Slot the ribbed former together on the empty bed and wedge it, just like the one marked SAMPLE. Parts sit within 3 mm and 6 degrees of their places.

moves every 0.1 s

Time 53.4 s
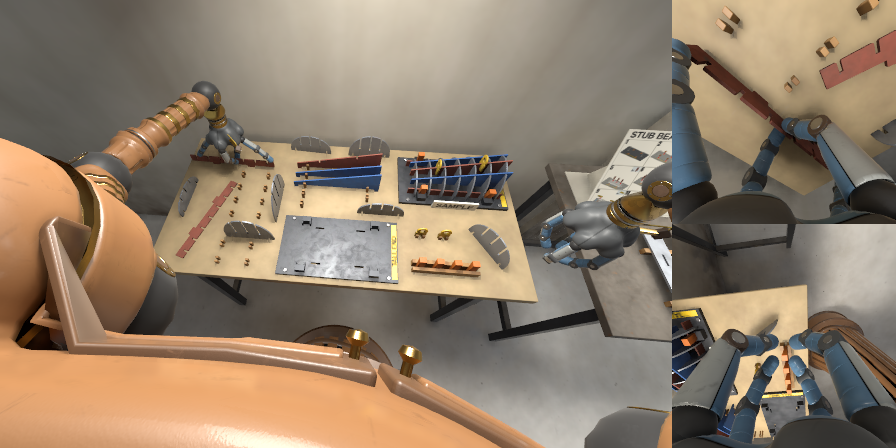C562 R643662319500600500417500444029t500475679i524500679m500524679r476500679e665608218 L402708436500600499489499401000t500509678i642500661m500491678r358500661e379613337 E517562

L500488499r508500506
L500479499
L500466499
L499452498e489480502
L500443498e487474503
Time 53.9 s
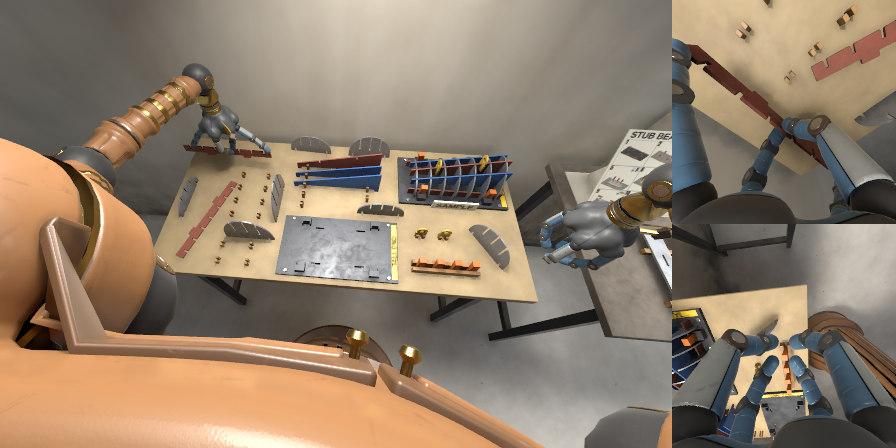C562 R643662319500600500417500444029t500475679i524500679m500524679r476500679e665608217 L402694435500600500489500401000t500509678i642500661m500491678r359500662e375607335 E517562

L504441496e489476503
L517448488e491483500
L531458479e492487498
L541476471499499500500e495498495
L547490466e500507496
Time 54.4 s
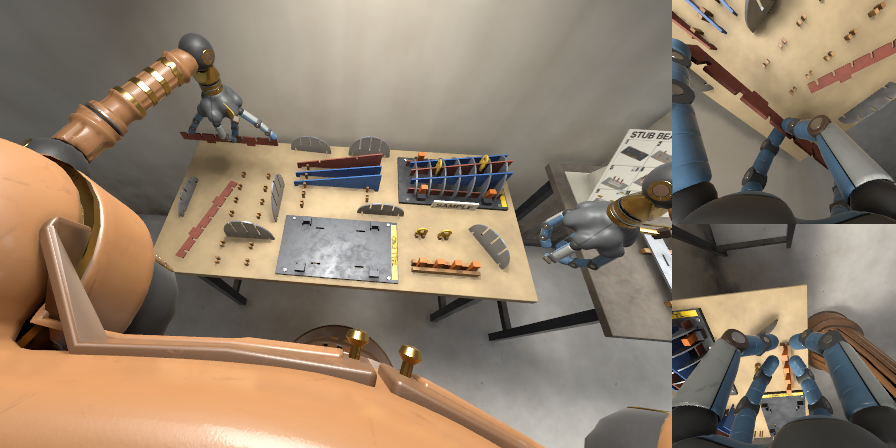C562 R643662319500600500417500444029t500475679i524500679m500524679r476500679e665608218 L416670426500600500491500400000t500509678i642500661m500491678r359500662e368600333 E517562

L550498464e503511497
L549499464e505512499
L550499464e508512502
L550499464499500499500e510512504
L550498464e512511506
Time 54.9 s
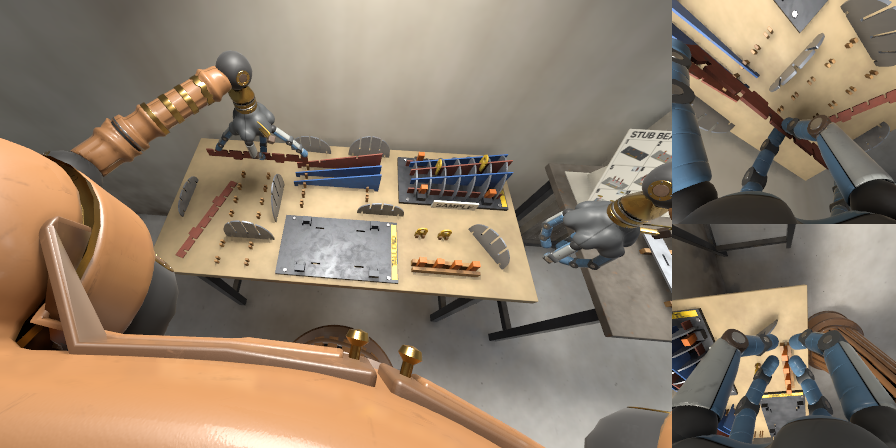C562 R643662319500600500417500444029t500475679i524500679m500524679r476500679e665608218 L443670407500600500491500400000t500509678i642500661m500491678r359500662e370606332 E517562

L550499464e515512508
L550499464500500500500e518512510
L550499464e520512512
L549498464e522512514
L548498465499500499500e521500520
